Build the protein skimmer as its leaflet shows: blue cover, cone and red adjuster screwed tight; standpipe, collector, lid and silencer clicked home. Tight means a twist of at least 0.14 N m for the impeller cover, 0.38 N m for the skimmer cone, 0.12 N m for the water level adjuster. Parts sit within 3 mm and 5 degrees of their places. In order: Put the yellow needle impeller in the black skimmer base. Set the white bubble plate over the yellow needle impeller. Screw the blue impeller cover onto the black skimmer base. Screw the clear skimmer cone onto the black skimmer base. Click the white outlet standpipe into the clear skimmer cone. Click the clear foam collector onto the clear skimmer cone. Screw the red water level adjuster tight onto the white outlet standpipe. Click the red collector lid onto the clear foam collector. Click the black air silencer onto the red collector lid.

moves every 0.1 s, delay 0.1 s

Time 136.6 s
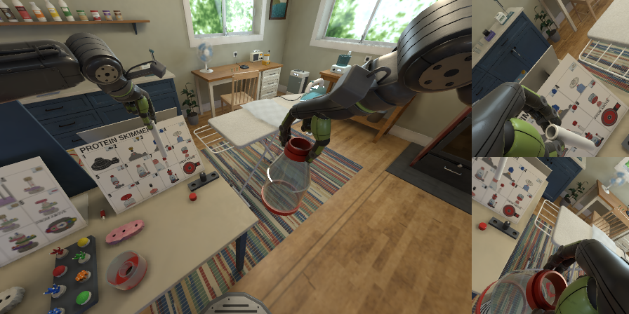C541 R532552318500600500449500586049t516515624i524578625m506580625r490543556l478542551e616524276 L430563362500600500527500404013t515469625i524440625m506442625r490457556l478458551e388515276 E500542

B472529505
B468532506
B465535507
B462538507
B460541507
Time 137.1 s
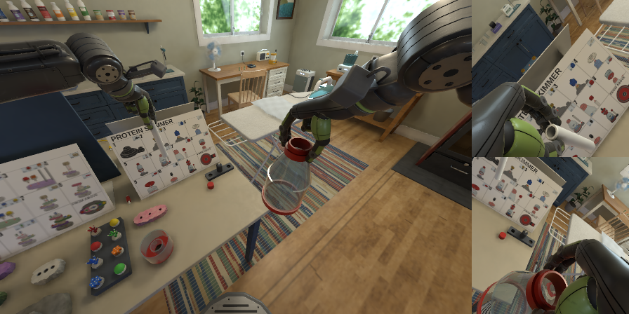C541 R532552318500600500449500586049t516515624i524578625m506580625r490543556l478542551e616524276 L431563362500600499527499404013t515469625i524440625m506442625r490457556l478458551e388514276 E500542

B457543508
B455545508
B453547508
B451549509
B450551510
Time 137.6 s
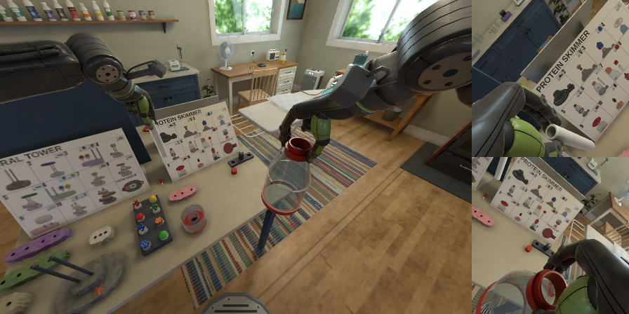C541 R532552318500600500449500586049t516515624i524578625m506580625r490543556l478542551e616524276 L431563362500600500527500404013t515469625i524440625m506442625r490457556l478458551e389515277 E500542

B450551509
B448552509
B448552509
B448553510
B448552510
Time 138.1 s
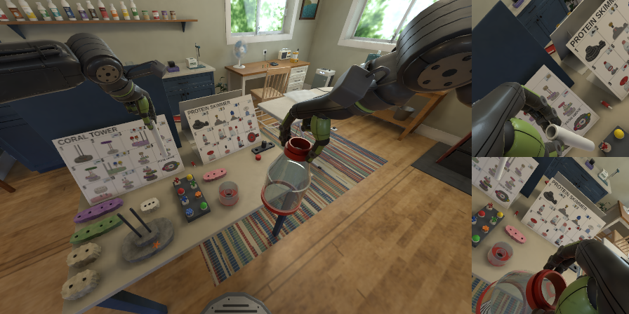C541 R532552318500600500449500586049t516515624i524578625m506580625r490543556l478542551e616524277 L431563362500600499527499404013t515469625i524440625m506442625r490457556l478458551e389515277 E500542

B449551509
B450550509
B451549509
B453548509
B455546508
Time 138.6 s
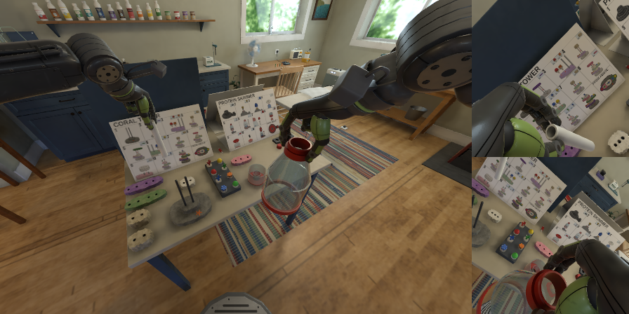C541 R532552318501600500449500586049t516515624i524578625m506580625r490543556l478542551e617524277 L431563362500600500527500404013t515469625i524440625m506442625r490457556l478458551e389515277 E500542

B457544508
B459541507
B461539507
B464536507
B467533506
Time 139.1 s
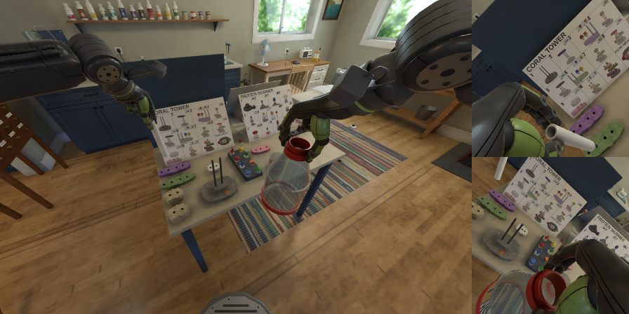C541 R532552318501600500449500586049t516515624i524578625m506580625r490543556l478542551e617524277 L431563362500600500527499404013t515469625i524440625m506442625r490457556l478458551e389515277 E500542

B470530505
B475526505
B478522504
B481519503
B485515503
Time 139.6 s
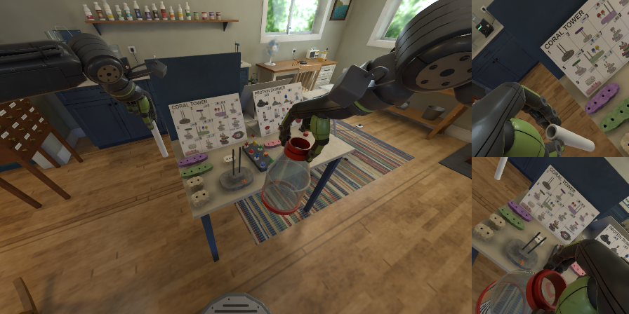C541 R533552319501600500449500586049t516515624i524578625m506580625r490543556l478542551e617524277 L431563363500600500527500404013t515469625i524440625m506442625r490457556l478458551e390515278 E500542

B490511502
B493507501
hold
B500503499
B502506497
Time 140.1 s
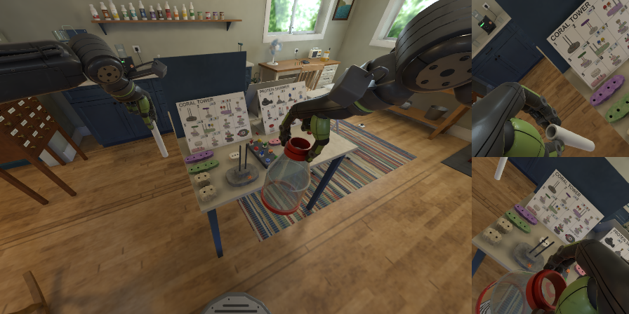C541 R533552319501600500449500586049t516515624i524578625m506580625r490543556l478542551e617524277 L431563363500600500527500404013t515469625i524440625m506442625r490457556l478458551e390515278 E500542

B503511495
B504516493
B505522491
B506527489
B508531487
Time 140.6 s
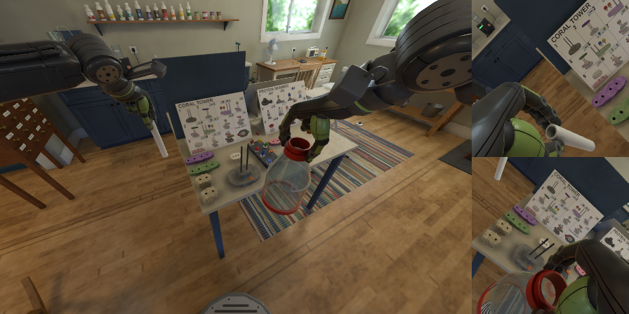C541 R532552318500600500449500586049t516515624i524578625m506580625r490543556l478542551e615524277 L430563362500600500527500404013t515469625i524440625m506442625r490457556l478458551e388515277 E500542

B509534485
B510539483
B510543482
B511546481
B513550479
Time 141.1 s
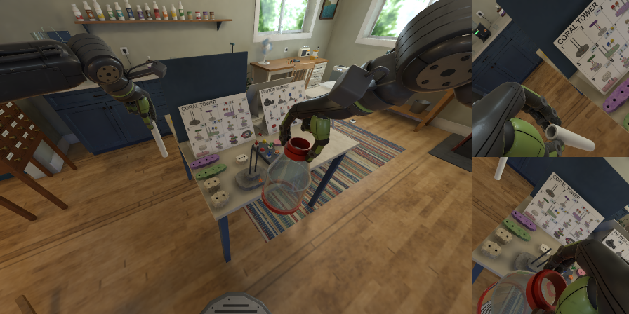C541 R532552318500600500449500586049t516515624i524578625m506580625r490543556l478542551e616524277 L431563362500600499527500404013t515469625i524440625m506442625r490457556l478458551e388515277 E500542

B514553477
B514556476
B515558475
B516561474
B516562473
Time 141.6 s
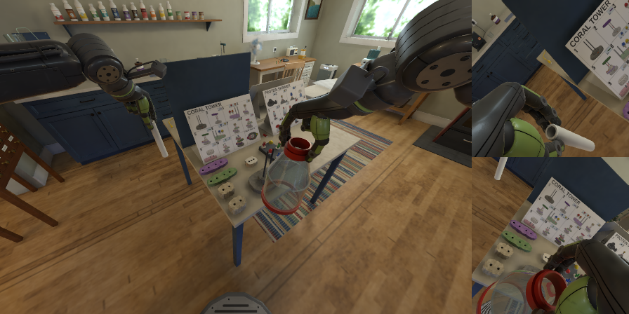C541 R532552318500600500449500586049t516515624i524578625m506580625r490543556l478542551e616524277 L431563362500600500527500404013t515469625i524440625m506442625r490457556l478458551e389515277 E500542

B516563473
B517564472
B517565472
B518567471
B517566472
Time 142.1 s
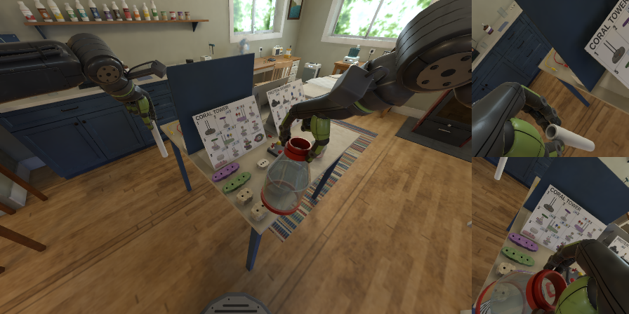C541 R532552318500600500449500586049t516515624i524578625m506580625r490543556l478542551e616524277 L431563362500600500527500404013t515469625i524440625m506442625r490457556l478458551e389515277 E500542

B517566472
B517565472
B517564473
B516562473
B515559474
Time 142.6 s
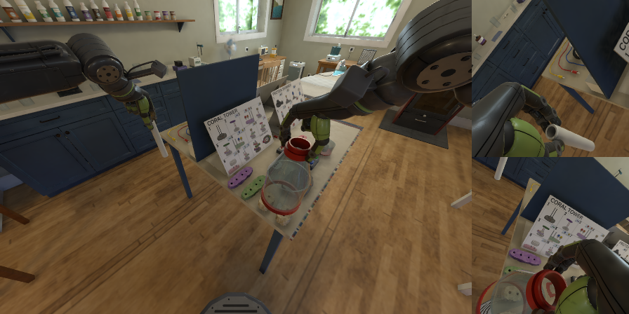C541 R532552318500600500449500586049t516515624i524578625m506580625r490543556l478542551e616524277 L431563362500600500527500404013t515469625i524440625m506442625r490457556l478458551e389515277 E500542

B515557475
B514555477
B513553477
B513550479
B512547480
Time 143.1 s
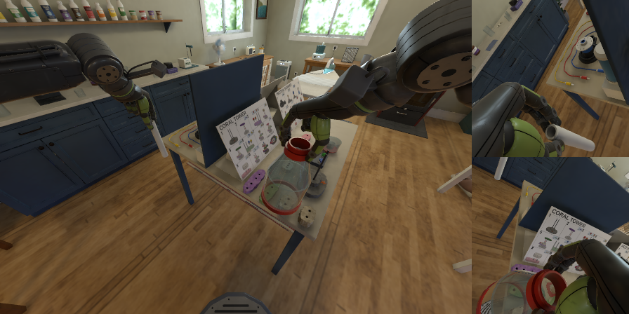C541 R532552318501600500449500586049t516515624i524578625m506580625r490543556l478542551e617524277 L431563362500600499527499404013t515469625i524440625m506442625r490457556l478458551e389515277 E500542

B510542482
B509538484
B509534486
B508530487
B506525489
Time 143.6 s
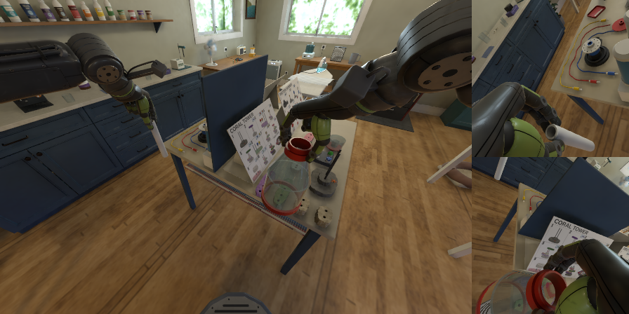C541 R533552318501600500449500586049t516515624i524578625m506580625r490543556l478542551e617524277 L431563362500600500527500404013t515469625i524440625m506442625r490457556l478458551e390514277 E500542

B505521491
B504516493
B502511495
B501506497
B501503499
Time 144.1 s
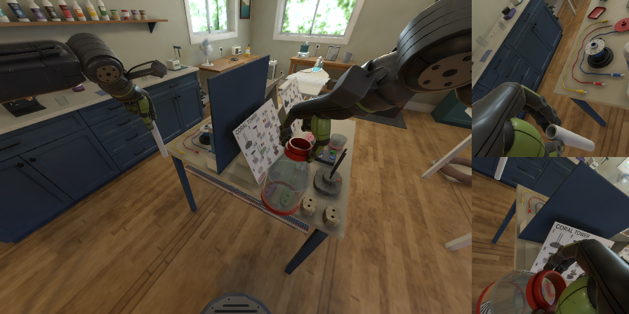C541 R533552318501600500449500586049t516515624i524578625m506580625r490543556l478542551e617524276 L431563362500600499527499404013t515469625i524440625m506442625r490457556l478458551e390514277 E500542

B501504499
B502508496
B503513494
B505519492
B506524490
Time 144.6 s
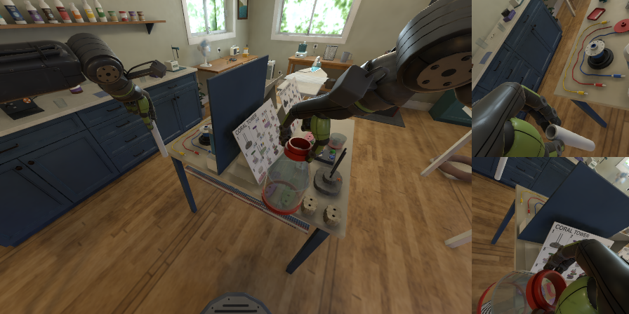C541 R532552318500600500449500586049t516515624i524578625m506580625r490543556l478542551e615524277 L430563362500600500527500404013t515469625i524440625m506442625r490457556l478458551e388515277 E500542

B507528488
B508532486
B509537484
B510540482
B511544481
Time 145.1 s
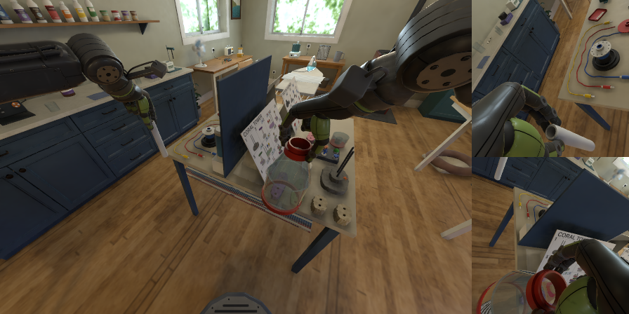C541 R532552318500600500449500586049t516515624i524578625m506580625r490543556l478542551e616524277 L431563362500600500527500404013t515469625i524440625m506442625r490457556l478458551e388515277 E500542

B512548479
B512551478
B513554477
B515557475
B516559474
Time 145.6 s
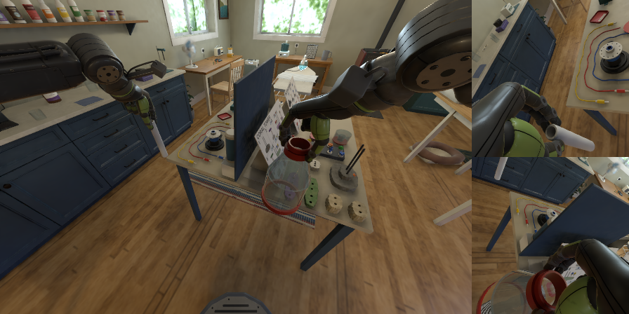C541 R532552318500600500449500586049t516515624i524578625m506580625r490543556l478542551e616524277 L431563362500600500527500404013t515469625i524440625m506442625r490457556l478458551e389515277 E500542

B516561473
B516563473
B516565472
B516565472
B517565471
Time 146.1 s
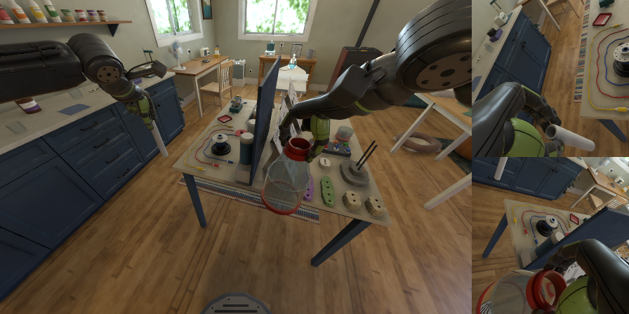C541 R532552318500600500449500586049t516515624i524578625m506580625r490543556l478542551e616524277 L431563362500600499527499404013t515469625i524440625m506442625r490457556l478458551e389515277 E500542

B517566471
B517566472
B517566471
B517564472
B517564472
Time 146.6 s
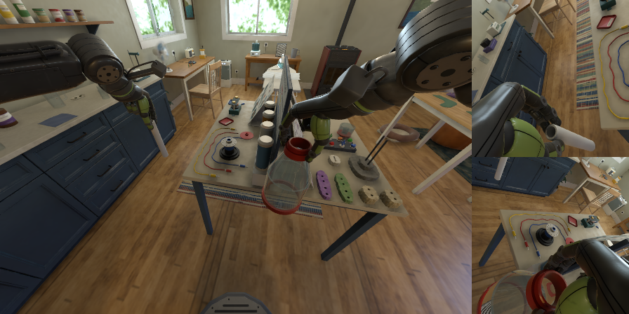C541 R532552318501600500449500586049t516515624i524578625m506580625r490543556l478542551e617524277 L431563362500600500527499404013t515469625i524440625m506442625r490457556l478458551e389515277 E500542

B516563473
B515560474
B515558475
B514555476
B513552477
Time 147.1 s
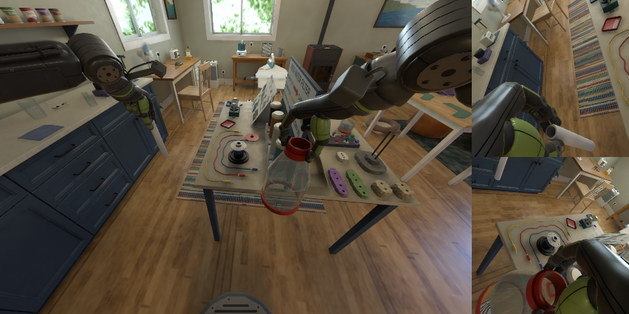C541 R532552318501600500449500586049t516515624i524578625m506580625r490543556l478542551e617524277 L431563362500600500527499404013t515469625i524440625m506442625r490457556l478458551e390515277 E500542

B513550478
B512546480
B511542481
B509539483
B508535485
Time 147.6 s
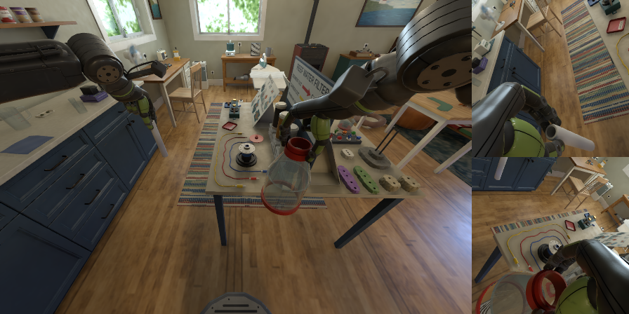C541 R532552318501600500449500586049t516515624i524578625m506580625r490543556l478542551e617524277 L431563362500600499527499404013t515469625i524440625m506442625r490457556l478458551e390515277 E500542

B507531487
B507526489
B505521491
B504517493
B503512494
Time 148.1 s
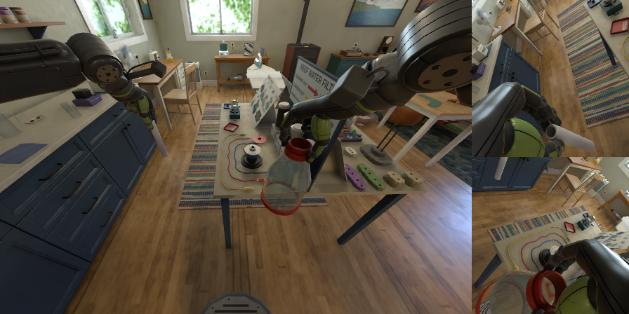C541 R533552318501600500449500586049t516515624i524578625m506580625r490543556l478542551e617524277 L431563362500600500527499404013t515469625i524440625m506442625r490457556l478458551e390515277 E500542

B502507497
B501503499
B502503497
B504507493
B507512489
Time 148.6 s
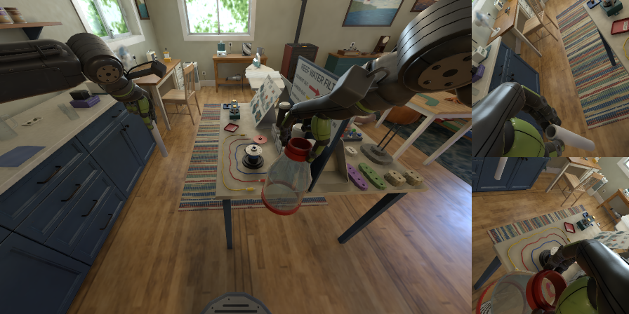C541 R532552318500600500449500586049t516515624i524578625m506580625r490543556l478542551e616524277 L431563362500600500527500404013t515469625i524440625m506442625r490457556l478458551e389515277 E500542

B509517486
B512522482
B515527478
B518531474
B521535471
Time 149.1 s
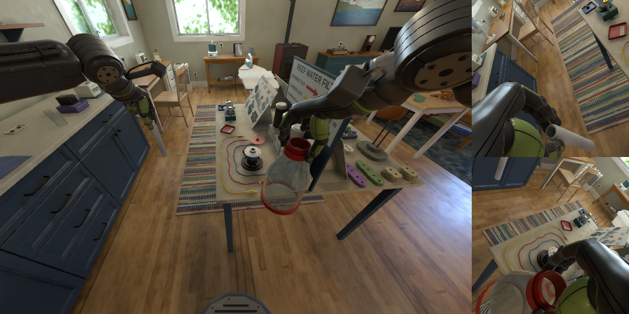C541 R532552319500600500449500586049t516515624i524578625m506580625r490543556l478542551e616524277 L430563362500600500527500404013t515469625i524440625m506442625r490457556l478458551e388515278 E500542

B523538468
B525542464
B527546461
B529550458
B530552456
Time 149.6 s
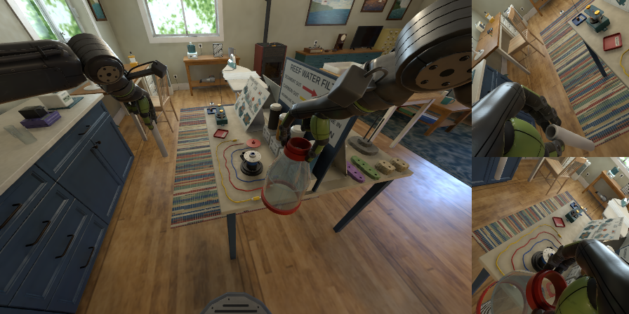C541 R532552319500600500449500586049t516515624i524578625m506580625r490543556l478542551e616524277 L431563362500600500527500404013t515469625i524440625m506442625r490457556l478458551e388515278 E500542

B532554454
B534556452
B536558450
B537559449
B537561448
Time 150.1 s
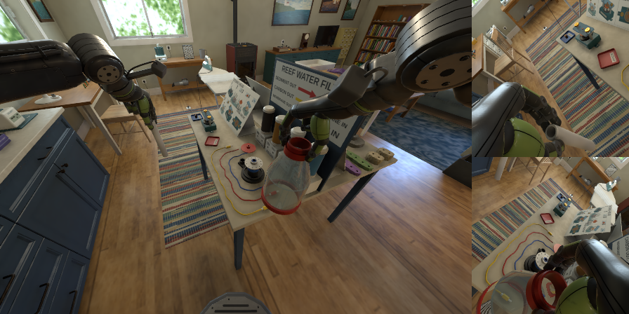C541 R532552319500600500449500586049t516515624i524578625m506580625r490543556l478542551e616524278 L431563363500600500527500404013t515469625i524440625m506442625r490457556l478458551e389515278 E500542

B538563446
B538563446
B539563446
B539563447
B538562447
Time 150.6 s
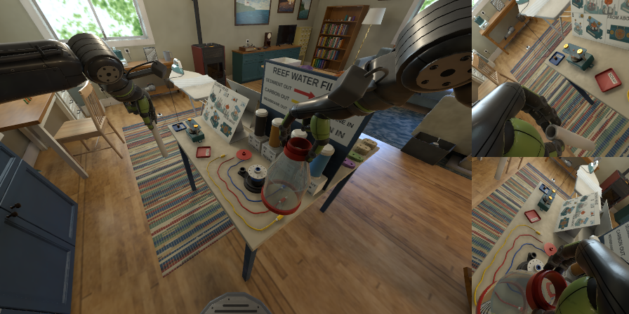C541 R532552318501600500449500586049t516515624i524578625m506580625r490543556l478542551e617524277 L431563362500600500527500404013t515469625i524440625m506442625r490457556l478458551e389515278 E500542

B537561447
B537561448
B536559450
B535557451
B533554453
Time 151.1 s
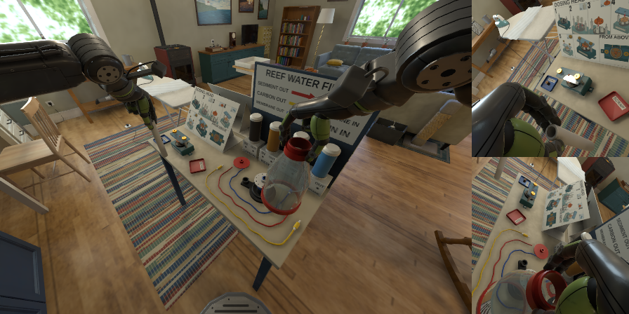C541 R532552318501600500449500586049t516515624i524578625m506580625r490543556l478542551e617524277 L431563362500600500527500404013t515469625i524440625m506442625r490457556l478458551e389515277 E500542

B531552456
B529549458
B527546461
B525543464
B523540467
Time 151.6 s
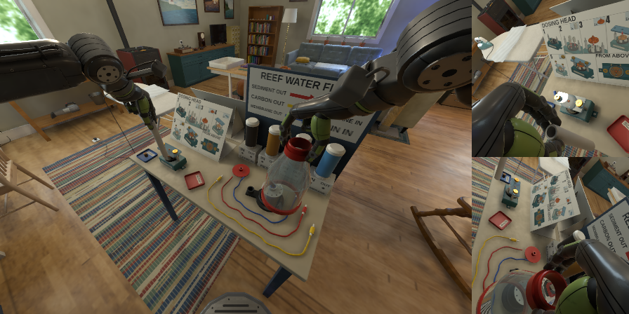C541 R533552318501600500449500586049t516515624i524578625m506580625r490543556l478542551e617524277 L431563362500600499527499404013t515469625i524440625m506442625r490457556l478458551e389515277 E500542

B521536469
B518532473
B516528477
B513523481
B511519484
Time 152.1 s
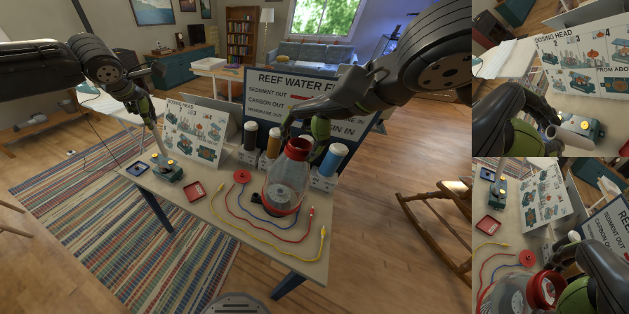C541 R533552318501600500449500586049t516515624i524578625m506580625r490543556l478542551e617524276 L431563362500600499527499404013t515469625i524440625m506442625r490457556l478458551e390514277 E500542

B508514488
B506511493
R493500505500500499500
hold
hold
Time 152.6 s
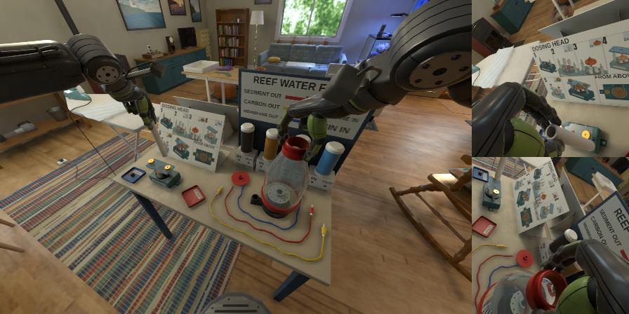C541 R531552320500600501449499586049t516515624i524578625m506580625r490543556l478542551e612524281 L429562364500600500527500404013t515469625i524440625m506442625r490457556l478458551e386516280 E500542

hold
hold
Ri498481497
hold
Li499507498m499503499
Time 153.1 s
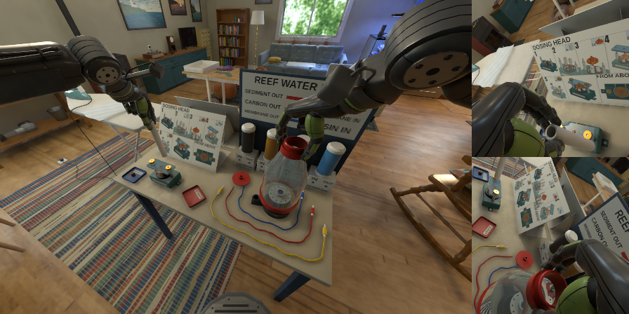C541 R530552320501600501449500586049t516515624i524578625m506580625r490543556l478542551e612524281 L428563364500600500527500404013t515469625i524440625m506442625r490457556l478458551e386516280 E500542

hold
hold
R500502504500495500500 L505507501500502500500
R501504507500488500500 L513514501500504500500
R504507512500479500500 L525525501500508500500
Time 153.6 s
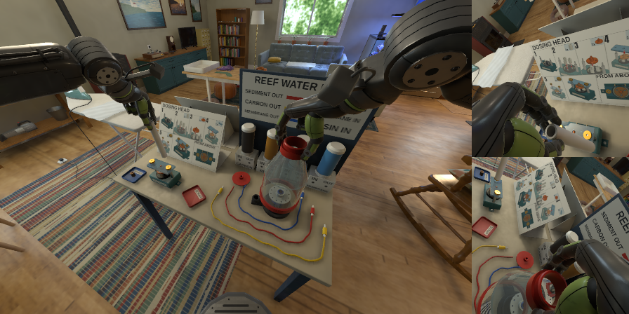C541 R530552320501600501447500585049t516515624i524578626m506580625r490543556l478542551e612525281 L429564364500600500526500403013t515469624i524440626m506442625r490457556l478458551e386516280 E500542

R507510516500471500500 L536534500500511500500
R509512518500467500500 L540539500500513500500e514503517
R508513518501464499500 L538537500500512500500
R507513518501463499500 L528528499500509500500t501488496i499509497
R507513518500463500500e496514510 L517518499500506499500t501490497
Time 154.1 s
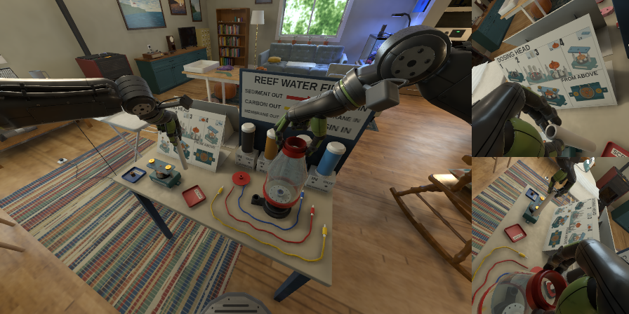C541 R534558328500600501411500545049t516515624i524578626m506580625r490543556l478542551e614535283 L447581363499600500507500400013t515469624i524440626m506442625r490457556l478458551e391519288 E500542

R507512518500464500500e492510513 L506509500500503499500t501488496
R507512518501464499500 L501503501t502490497i498508497
R508513518501463499500
R508514519500463500500
R508517518500465500500
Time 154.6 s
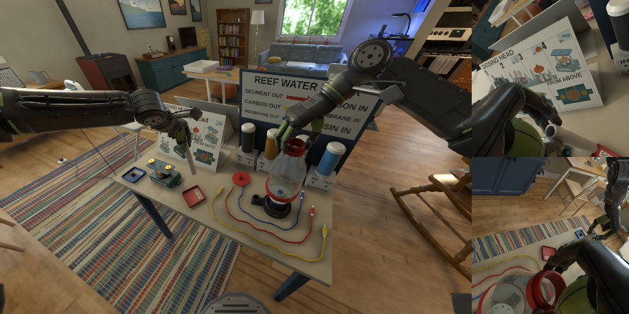C541 R539565337500600501402500478049t516515624i524578626m506580625r490543556l478542551e606541294 L453585362500600500501500400013t514469624i525441625m506442625r490457556l478458551e392521290 E500542

R506519516501469499500e482505515
R503519510501480499500
R500517504
R500511502
R500503502500500499500
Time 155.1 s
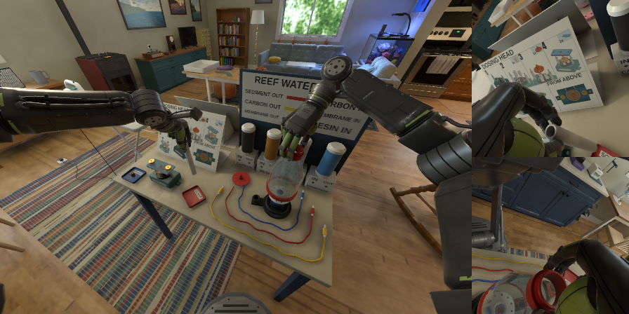C541 R542575343499600501421499438049t516515624i524578626m506580625r490543556l478542551e596545302 L453586362500600500501500400013t515469624i524440625m506442625r490457556l478458551e392521290 E500542

R499500502
hold
hold
hold
L499502502
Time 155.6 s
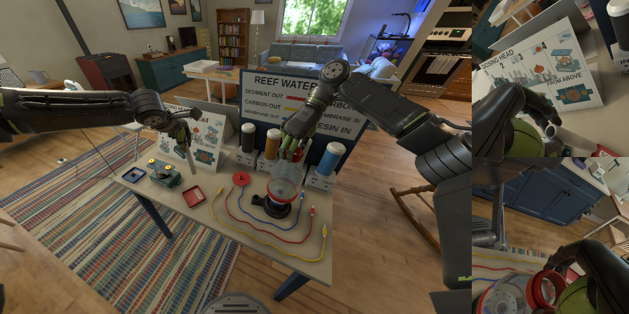C541 R542576343500600501421500438049t516515624i524578626m506580625r490543556l478542551e596545303 L453586362500600500501500400013t515469624i524440625m506442625r490457556l478458551e392521290 E500542

R498501503 L498503503
R498501504 L497502504
hold
hold
L499501501
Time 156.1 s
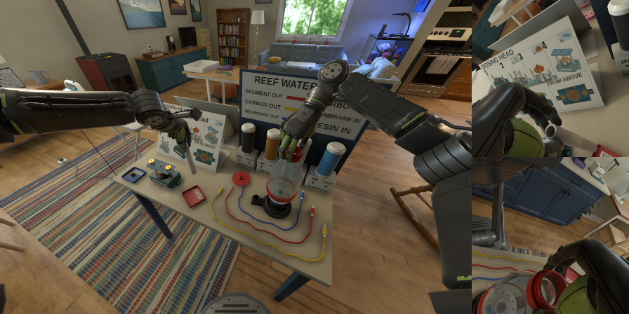C541 R542576344500600501421500438049t516515624i524578626m506580625r490543556l478542551e596545303 L452586363500600500501500400013t515469624i524440625m506442625r490457556l478458551e392522290 E500542

hold
R499504501 L499501501
R500509500
R501518501
R501525501500500501500
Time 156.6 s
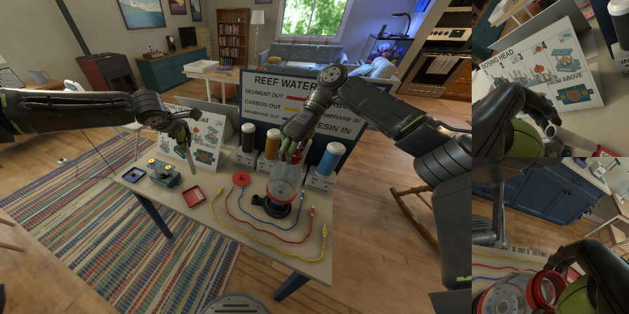C541 R542579343500600501421500438049t516515624i524578626m506580625r490543556l478542551e596547303 L452586363500600500501500400013t515469624i524440625m506442625r490457556l478458551e393522290 E500542

R500530502
R499530502e509511494
R498526501
R498519501
R499511501
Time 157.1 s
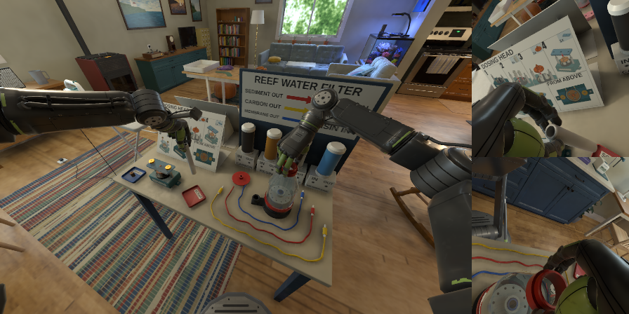C541 R542594343499600501421499438049t516515624i524578626m506580625r490543556l478542551e598553301 L452586363500600500501500400013t515469624i524440625m506442625r490457556l478458551e392521290 E500542

hold
hold
R499504502
R499509502501500500500
R499510502
